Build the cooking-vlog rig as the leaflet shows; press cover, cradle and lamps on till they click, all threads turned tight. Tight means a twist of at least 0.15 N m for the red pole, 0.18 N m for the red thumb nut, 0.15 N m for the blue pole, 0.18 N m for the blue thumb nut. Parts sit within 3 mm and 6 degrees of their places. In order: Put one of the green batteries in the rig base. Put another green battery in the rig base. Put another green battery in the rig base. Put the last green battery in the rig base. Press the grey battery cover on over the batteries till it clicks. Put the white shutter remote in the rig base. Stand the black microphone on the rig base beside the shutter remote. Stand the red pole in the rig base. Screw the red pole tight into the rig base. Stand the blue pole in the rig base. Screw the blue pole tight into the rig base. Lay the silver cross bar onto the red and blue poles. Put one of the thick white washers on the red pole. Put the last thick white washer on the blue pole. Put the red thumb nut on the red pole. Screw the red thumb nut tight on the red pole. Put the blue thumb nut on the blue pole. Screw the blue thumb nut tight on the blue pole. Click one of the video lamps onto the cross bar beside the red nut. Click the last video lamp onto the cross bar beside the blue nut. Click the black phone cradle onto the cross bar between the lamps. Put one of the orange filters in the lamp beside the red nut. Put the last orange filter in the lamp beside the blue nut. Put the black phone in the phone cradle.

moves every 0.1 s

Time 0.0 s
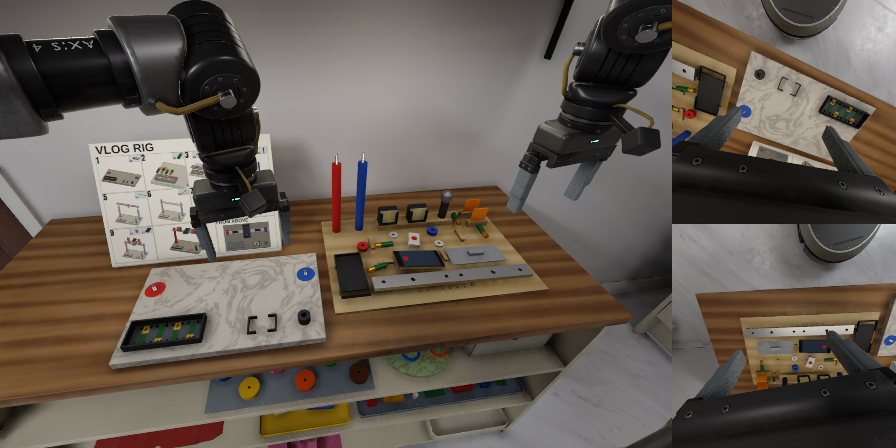C539 R586571353500600500405500468110e614488297 L466587342500600500405500468109e425514296 E482539

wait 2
R502500499
R505500498500500501500
R509501497501499502500
R513502497502499503500
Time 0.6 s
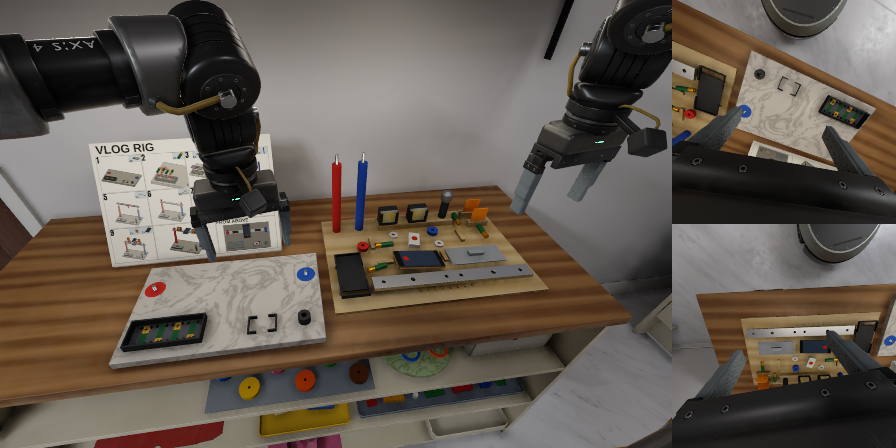C539 R587571352499600500405499468110e616489296 L466587342500600500405500468109e425514296 E482539

R517503495502499504500
R519505494501498505500e520509485
R520507492502497506500e522511483
R521509491502496507500e525515481
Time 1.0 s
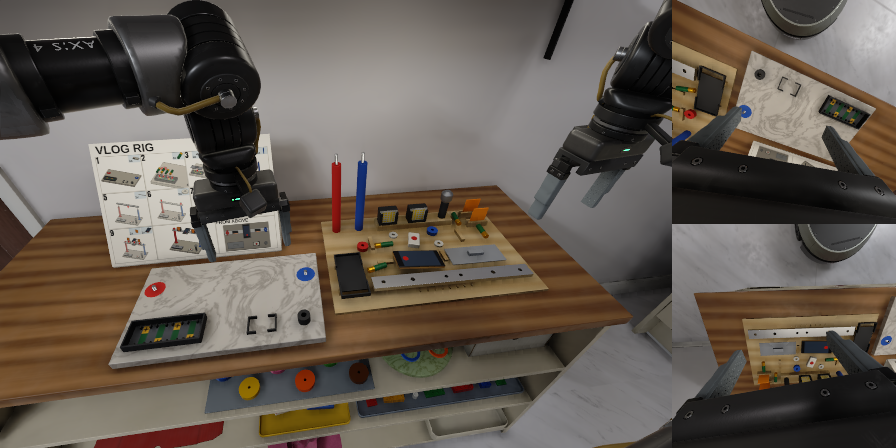C539 R593573351493600502406495466110e623493290 L466587342500600500405500468109e425514296 E482539

R521512490503496508500e529521480
R520516489503495508500e529525481
R517521489503493509500e531529481
R513525489503492510500e530534483
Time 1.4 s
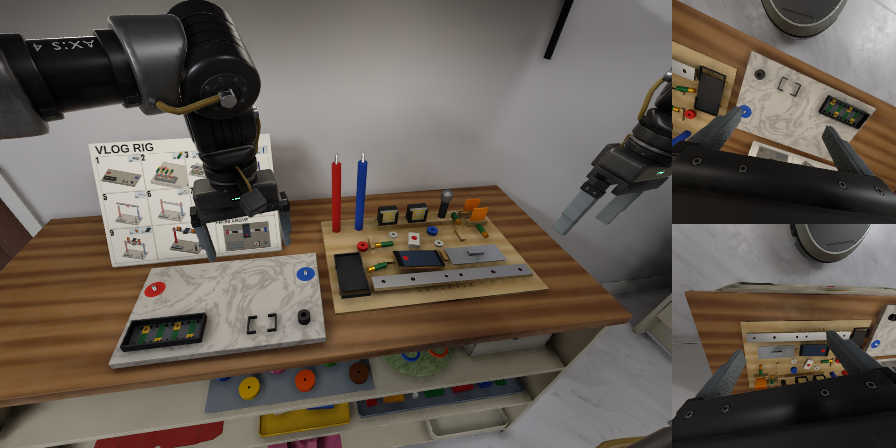C539 R602579346481598505410485458110e635502283 L466587342500600500405500468109e425514297 E482539

R507529489504490511500
R500532490504488512500
R493535491505486513500e526548492
R485536493505484514500e523551497
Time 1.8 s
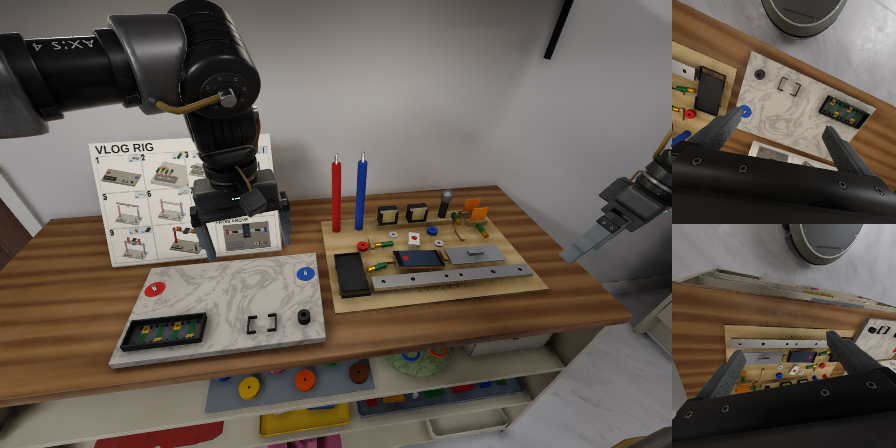C539 R603589343467594506419475447110e646518278 L466587342500600500405500468109e425513297 E482539

R475537495507481514500e519555502
R466536497508479514500e513554508
R457534498509477513500e508556515
R449530499510475513500e501555523
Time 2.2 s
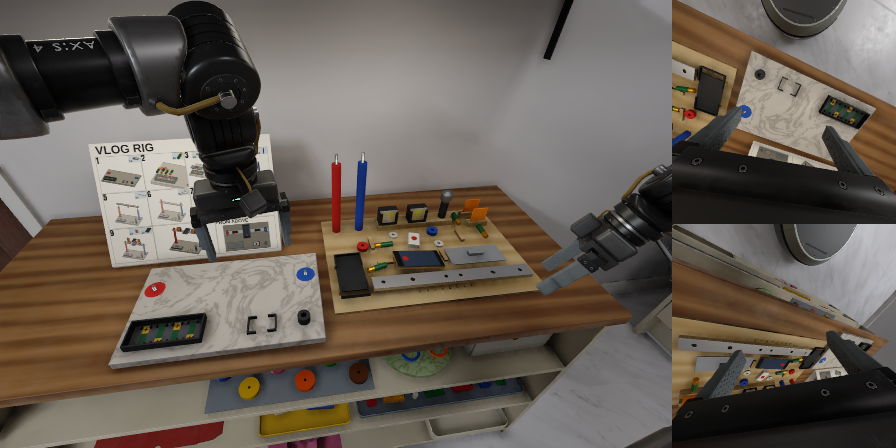C539 R591605341446584503445468423110e651539280 L466587342500600500405500468109e425514297 E482539

R442526500511472513500e496551531
R437521500513470512500
R434516499514469511500e484537539
R433511497516468509500e479530543
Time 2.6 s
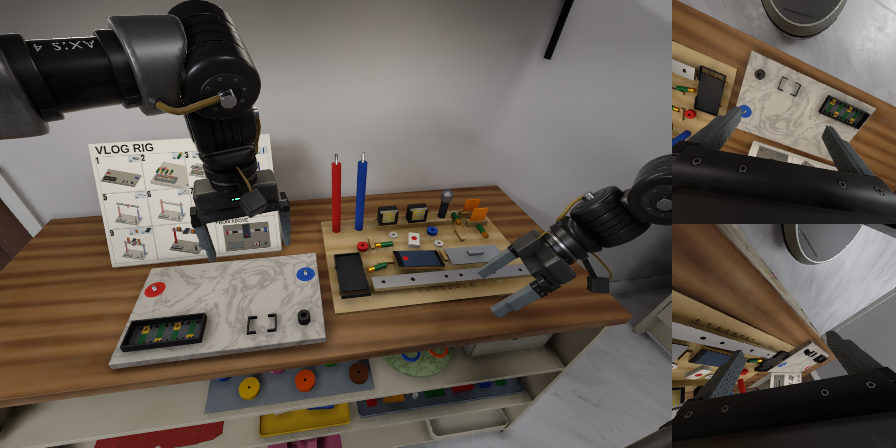C539 R571613341435576494478474406110e648557293 L466587342500600500405500468109e425514296 E482539

R435506496517467508500e474522546
R440503494518467506500e471514547
R445501493519466504500e468504547
R454501493520466502500e467495544
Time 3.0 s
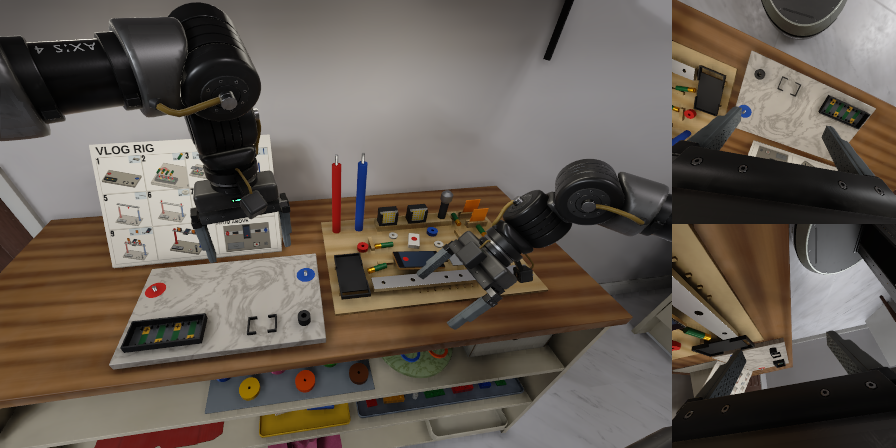C539 R544616339434572480529499404110e637563311 L466588342500600500405500468109e425514297 E482539

R463500494520466500500e467485540
R471500495520467498500e467480537
R479500497520468496500e467475532
R485499499520468494500e466470529
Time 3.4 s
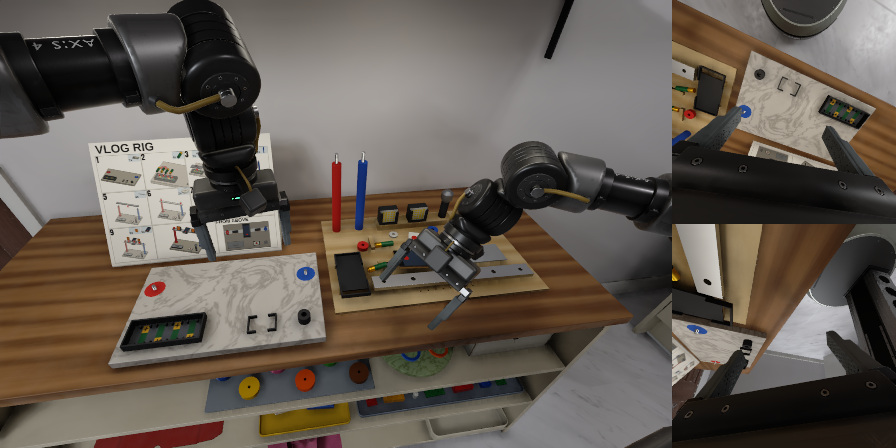C539 R532615337446580473567521429110e624556325 L466587342500600500405500468109e425513296 E482539

R491498502520469493500e467465524
R496497505519471492500e469465520
R501495508517473491500e472461515
R505494509516474491500e472461511
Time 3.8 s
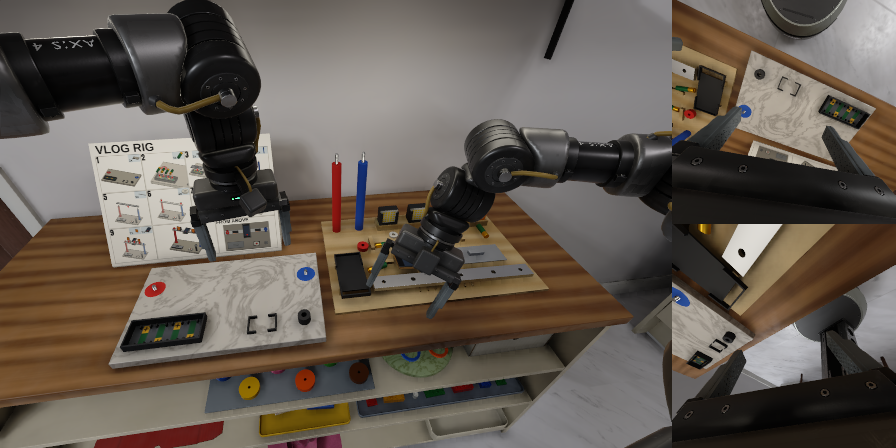C539 R530615338465591477591527467110e612543333 L466587342500600500405500468109e425514296 E482539

R508493511515477490500e475462507
R510491512514479490500e477464504
R512490513513481490500e479465501
R513489513511483490500e481468499
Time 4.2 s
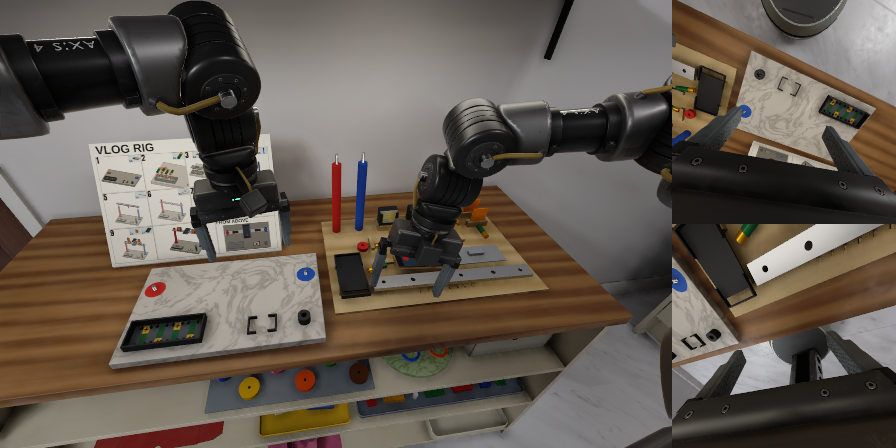C539 R534612343482598487598518499110e603529335 L466587342500600500405500468109e425514297 E482539

R513489512509485491500e483471497
R512490511508488492500e485476497
R511490510507490493500e488478496
R509491508506492494500e489483497
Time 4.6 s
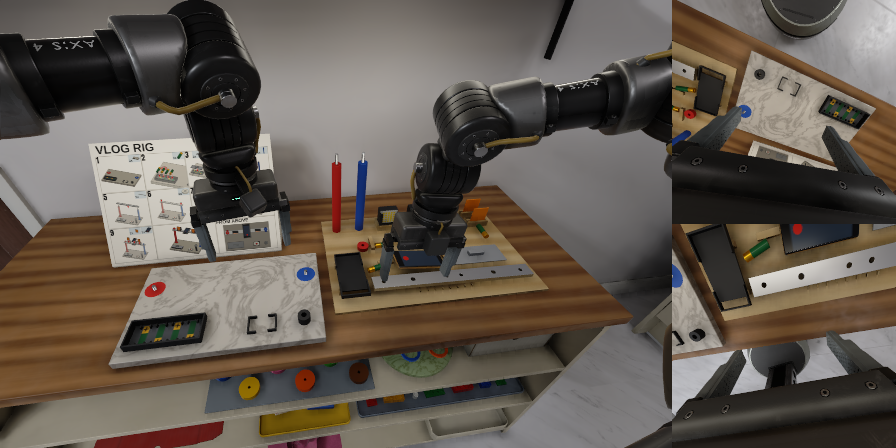C539 R538608347495600496598506518110e598519334 L466587342500600500405500468109e425514296 E482539

R507493506504494495500e492486497
R505496504502496497500e495491498
R503498502501498498500
hold
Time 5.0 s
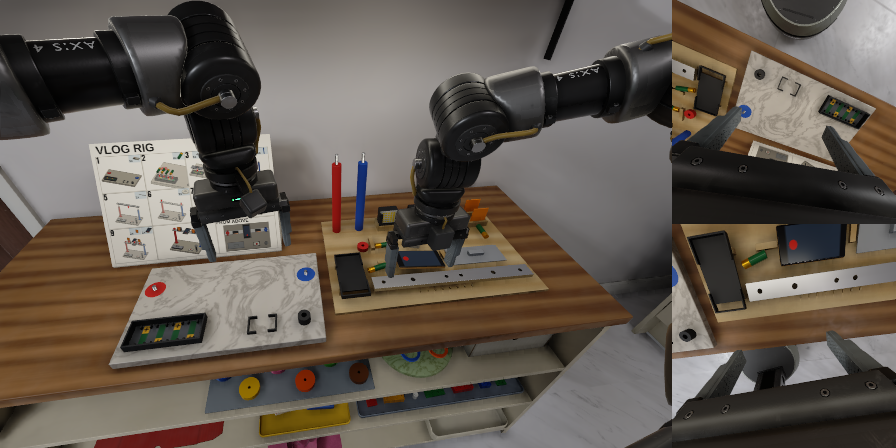C539 R540606349500600500597500524110e596515333 L466587342500600500405500468109e425514297 E482539

hold
R507504499500493500460
R516509499500484500460
R526515499500475500460
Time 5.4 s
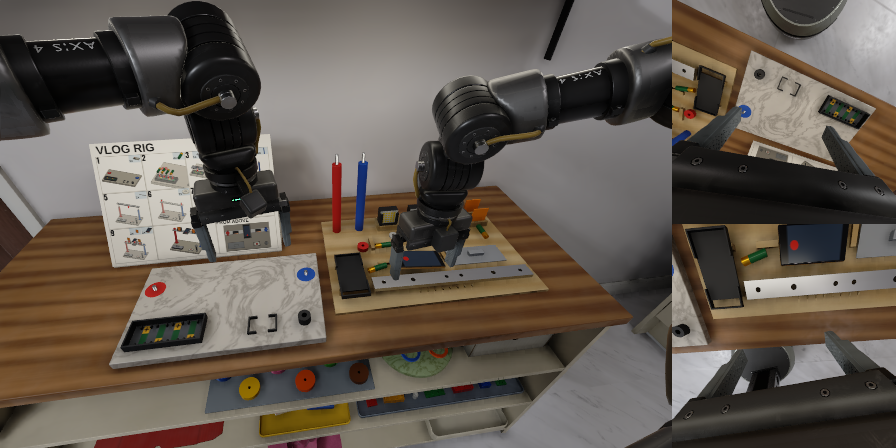C539 R543607349500600500594500533099e598516332 L466587342500600500405500468109e425514297 E482539

R531519499500470501460
R533520498500467501460
R533520498500467500460
R533520498501466500473e526513489
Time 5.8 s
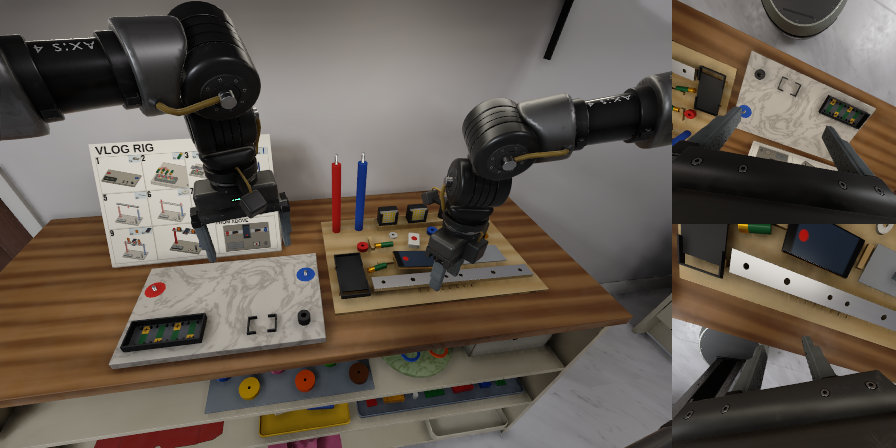C539 R555615349499600500573501568041e608522329 L466587342500600500405500468109e425514296 E482539

R532519498500467500500e526518489
R528517498500471500500e526522490
R523514499500477500500
R514508500501486500500
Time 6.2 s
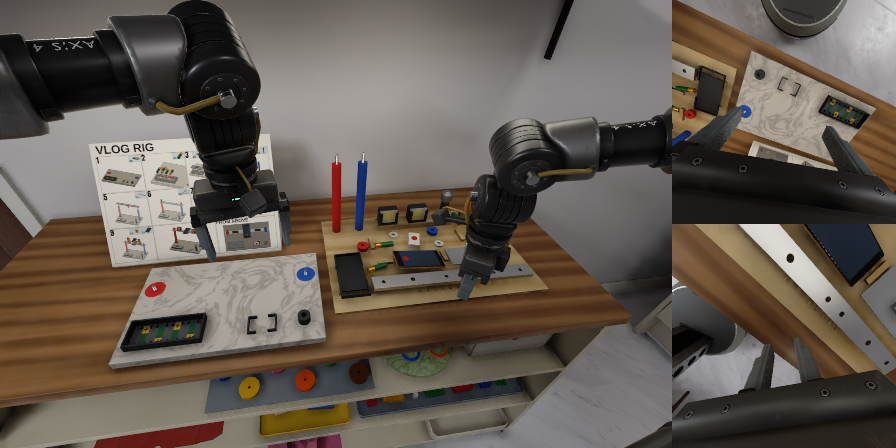C539 R566621348499600500542501591029e618529326 L466587342500600500405500468109e425514296 E482539

hold
hold
hold
hold
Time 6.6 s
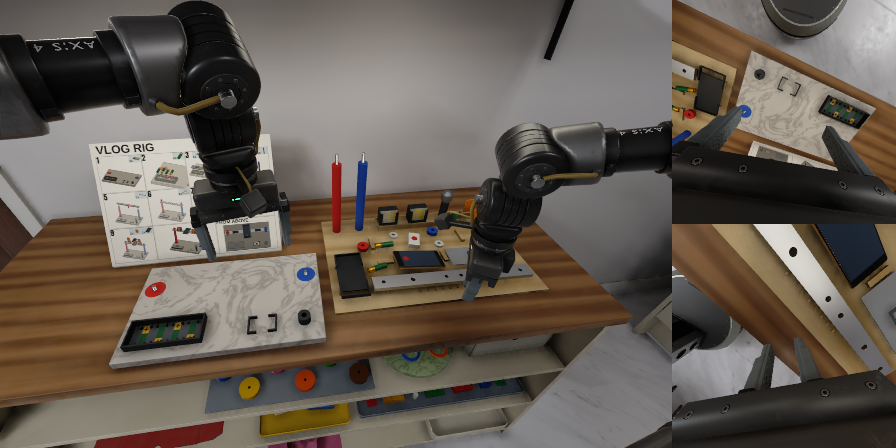C539 R567622348499600500538500593029e619530325 L466587342500600500405500468109e425514297 E482539

B501500504
B505500516
B510500535
R497500501499499500500 L497501501 B515501553
